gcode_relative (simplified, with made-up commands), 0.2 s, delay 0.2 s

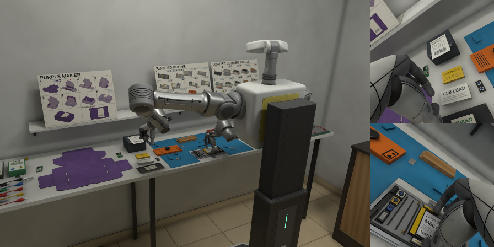R 479 49 25, 0 5 -100, 100 0 0, 32, tips 14 18 125, 16 83 124, 7 48 68, -11 45 60. L 460 461 151, 0 -1 -100, -97 -24 1, 5, tips 17 -36 122, 19 -66 124, 7 -47 80, -11 -43 71. Base. Camera -1085 1025 896, 83 -43 -35, -45 -89 2

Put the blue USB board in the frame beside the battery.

T1 G91 G1 X0.0 Y-7.2 Z15.2 A-1.2 B0.0 C0.0 S32.8
T1 M100 (thumb) -0.1 0.7 -1.0
T1 M100 (index) 0.0 0.8 1.0
T1 M100 (middle) 0.0 -0.2 4.5
T1 M100 (ring) 0.0 -0.7 5.0
